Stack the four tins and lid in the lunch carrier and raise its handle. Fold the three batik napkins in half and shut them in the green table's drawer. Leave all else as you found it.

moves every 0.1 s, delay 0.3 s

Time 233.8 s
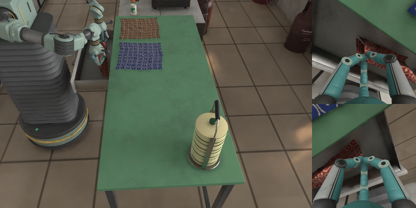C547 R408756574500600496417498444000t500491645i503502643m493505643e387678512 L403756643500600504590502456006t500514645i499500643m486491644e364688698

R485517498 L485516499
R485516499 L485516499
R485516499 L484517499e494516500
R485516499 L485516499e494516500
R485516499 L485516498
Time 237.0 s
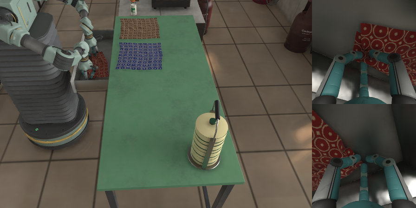C547 R386785573500600496417498444029t500476647i519511646m481511646e381699511 L382785641500600504590502456036t500528646i520488646m477487646e354708700

hold
R500499499 L500499499
R500498499 L500498499
hold
R500498500 L500498500
R500498500 L500498500
R501498500 L501498500
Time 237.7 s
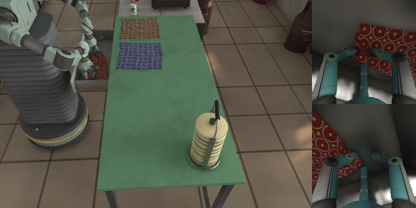C547 R386785573500600496417498444040t500472647i524514646m476514647e381699511 L382785641500600504590502456048t500532646i527484646m472484646e354707700

hold
L501498500
R500498500
R500497500 L500496500
R500495500 L500495500
R500492500 L500491500
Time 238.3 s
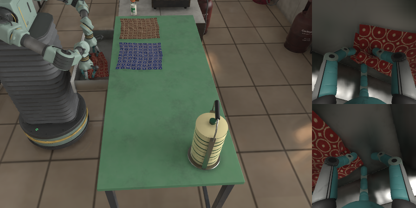C547 R387785573500600496417498444040t500472647i524514646m476514647e381698511 L382785641500600504590502456048t500532646i527484646m472484646e354707700

R499488499 L499489500
R499484499 L499484500
R499481499 L499481499
R500478500 L500478499
R500477500 L500477499
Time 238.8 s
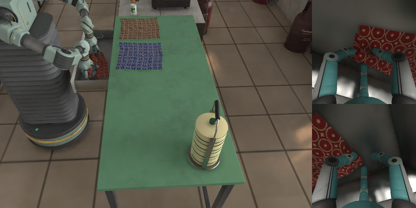C547 R387782573500600496417498444040t500472647i524514646m476514647e381697510 L383782641500600504590502456048t500532646i527484646m472484646e355706701

R500478500 L500478500
R500480500 L500480500
R500484500 L499483500
R500487500 L499487499
R499491500 L500491500
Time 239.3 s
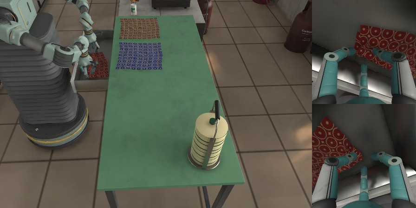C547 R387773573501600496417498444040t500472647i524514646m476514647e383691509 L383773641500600504590502456048t500532646i527484646m472484646e356701702

L500495500
hold
hold
hold
R500499501500501500500t500492500i507504500m493504500
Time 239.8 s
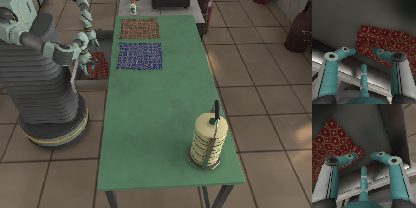C547 R388770573500600496417498444040t500472647i524514646m476514647e383689509 L383770641500600504590502456048t500532646i527484646m472484646e357699703

R502500503500502499500t500487500i511506500m489506500
R503500506501504499500
R504501509501505498500
R506502512502506498500
R507503514502507498500
R508503514502508497500
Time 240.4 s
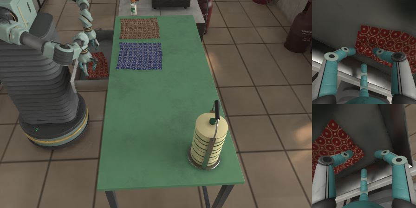C547 R389771575501600496415499447063t500460647i534520646m466520647e383690510 L383770641500600504590502456048t500532646i527484646m472484646e357699703

R508503514502509497500
R508503514502509497500
R507503515503508497500
R507503515503508497500
R507503515503508497500
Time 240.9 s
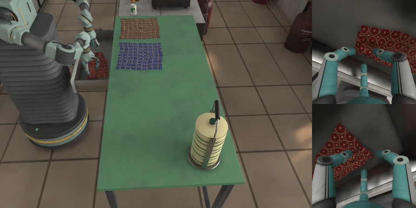C547 R392772580504600499410503457065t500459647i535520646m465520647e384693514 L383770641500600504590502456048t500532646i527484646m472484646e357699703

R508504514502509497500
R507506513502509497500
R506509511502507497500
R504511509502505498500
R503514506
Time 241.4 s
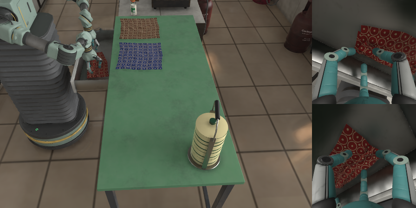C547 R395774586508600501406508468065t500459647i535520646m465520647e384696518 L383770641500600504590502456048t500532646i527484646m472484646e357699703

R502515503501502499500
R501515501
R499514500
R499511500
R499508500
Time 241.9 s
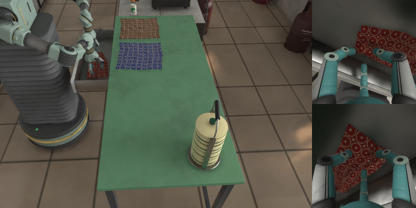C547 R397781589510599503404510473065t500459647i535520646m465520647e383701521 L383770641500600504590502456048t500532646i527484646m472484646e357699703

hold
hold
hold
hold
hold
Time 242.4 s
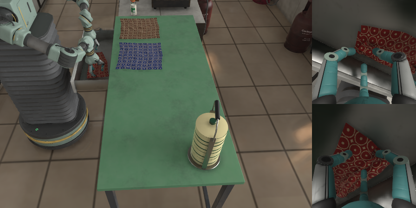C547 R397783589510599503404511473065t500459647i535520646m465520647e382703521 L383770641500600504590502456048t500532646i527484646m472484646e357699703

R499500499
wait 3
R499499500
R499500500
R499501500
hold
R499501500
R498501499
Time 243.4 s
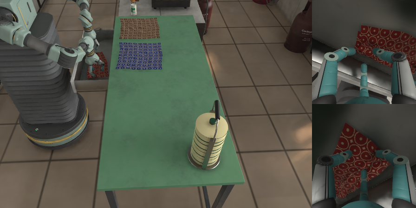C547 R397784589510599503404510473065t500459647i535520646m465520647e382704521 L383770641500600504590502456048t500532646i527484646m472484646e357699703

R496501499
R495501499
R493501499
R493501499
R493501499
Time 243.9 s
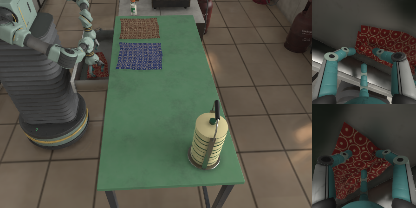C547 R396785589510599503404511473065t500459647i535520646m465520647e381704521 L383770641500600504590502456048t500532646i527484646m472484646e357699703

R493501499m500501500
R492501499
R492501499
R492501499i501501501m499502500
R492501499
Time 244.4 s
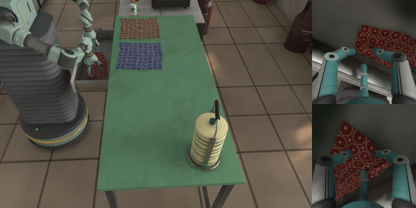C547 R394785589510599503404511473064t500459647i535519646m466519646e381705521 L383770641500600504590502456048t500532646i527484646m472484646e357699703

R491501499i501502501
R491501499m499502500
R491501499
R493501498i501503501
hold
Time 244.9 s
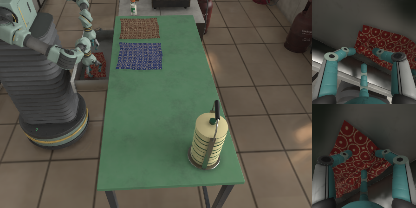C547 R391785589510599503404511473064t500459647i535519646m465520646e381705521 L383770641500600504590502456048t500532646i527484646m472484646e357699703

Ri501503501m499501501
hold
Ri502503501
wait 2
R497501499
R495501499
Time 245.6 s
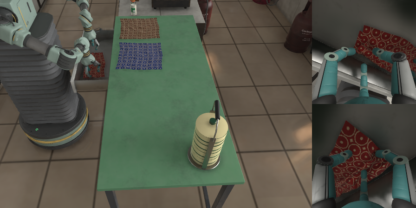C547 R390785589510599503404510473065t500459647i535520647m465520647e381705520 L383770641500600504590502456048t500532646i527484646m472484646e357699703

R493501499i502503500
R492501499
R491501499
R491501498
R491501498
R492501498m500501500
R492502499i500501501
